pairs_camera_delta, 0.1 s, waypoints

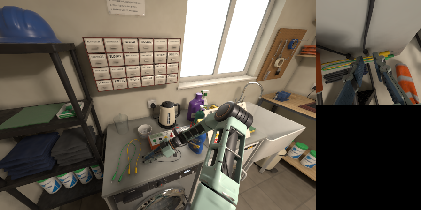R -68 358 730, -83 55 10, 21 48 -85, 24. Base. Camera 1605, 0 -87 -50

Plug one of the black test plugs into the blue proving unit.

position x=-6 y=+12 z=+6 rotation rx=-0.2 ry=-0.3 rz=+1.1 | base forward=+0 left=+0 turn_left=+0.0
